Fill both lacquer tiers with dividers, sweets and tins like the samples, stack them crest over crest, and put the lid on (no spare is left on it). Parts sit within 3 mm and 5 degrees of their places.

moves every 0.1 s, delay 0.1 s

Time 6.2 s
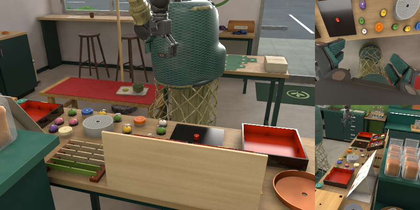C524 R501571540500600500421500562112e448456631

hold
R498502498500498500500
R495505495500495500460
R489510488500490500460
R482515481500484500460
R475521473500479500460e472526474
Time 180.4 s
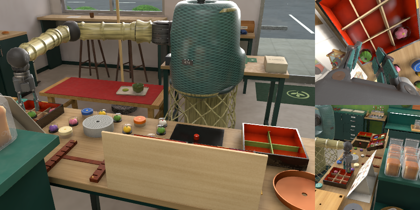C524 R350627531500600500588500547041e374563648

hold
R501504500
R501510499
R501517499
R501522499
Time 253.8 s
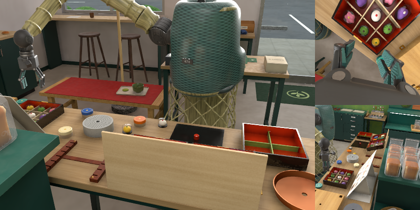C524 R338616577500600499401500485075e395495660

R489492527501492500500e502504523
R493494516501495500500e501503514
R498497508
hold
hold
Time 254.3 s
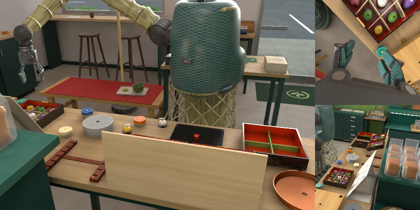C524 R333613587500600499403500475075e396497672

hold
hold
R500499499
R500500499500499500500
R501501500e500499496
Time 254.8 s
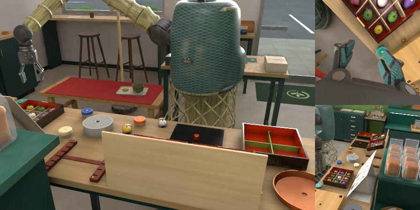C524 R333613587500600500403500475075e396497672

R501504502501498499500e500497492
R501507503501497497500e500495486
R500511503501495496500e500494481
R498512504501494496500e501493476
R497513505501493496500e501493472
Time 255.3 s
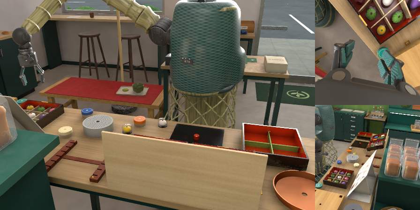C524 R333617588505600501405505469075e396495666

R496514505500492496500e502492467
R493515504499492497500e502493463
R491515503499491497500e502495460
R488514501499490498500e502497457
R486513500499490500500e503499455
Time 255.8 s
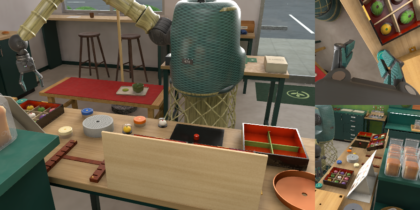C524 R329625590511599502412511454075e397492648

R485512499498490502500e504500455
R484510497498490503500e505502456
R483508495498490504500e504505458
R483508494499491504500e504507461
R484507494499491504500e504508464
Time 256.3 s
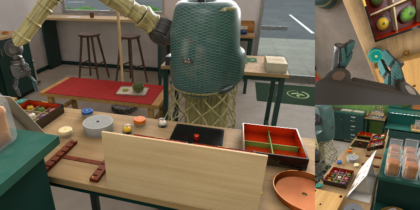C524 R320632589507600500421506439075e398493625

R486506494499492505500e505507468
R489504494500493504500e504507474
R492502495500494503500e503505481
R494501496500496503500e503503487
Re502502493
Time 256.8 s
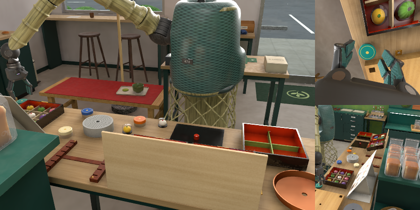C524 R313635586501600500430501429075e400497609

R500499499
hold
hold
hold
R499500503
R497502505
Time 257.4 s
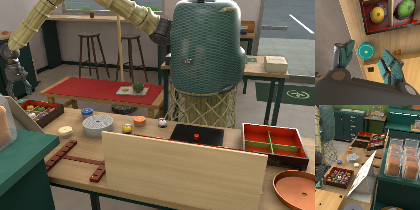C524 R313635586500600500430500428075e400498608

R497507504
R498513503
R499518501
R500519500
R500514500
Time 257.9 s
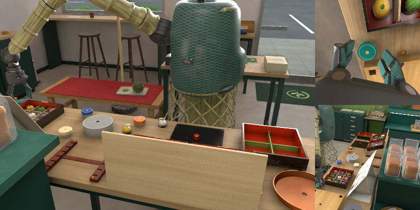C524 R311641587500600500430501428075e398502608

R501508500500500500476
R501503500
hold
hold
hold
